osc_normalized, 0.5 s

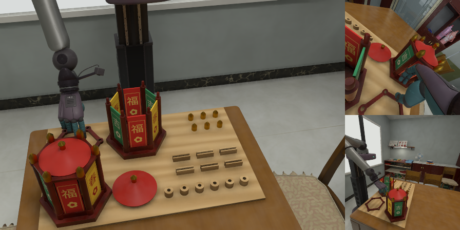R 515 -240 929, 0 0 -100, 100 0 0, 31, tips 15 24 124, 23 70 125, 6 70 125, -10 40 66, -21 39 60. Base. Camera 1427 -115 1756, -74 15 -65, 19 98 0

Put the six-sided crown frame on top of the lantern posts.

[0.006, -0.171, -0.390, 0.000, 0.000, 0.000, 0.36, 0.000, 0.000, 0.000, 0.000, 0.000, 0.000, 0.000, 0.000, 0.000, 0.000, 0.000, 0.000, 0.000, 0.000, 0.000, 0.000, 0.000, 0.000]
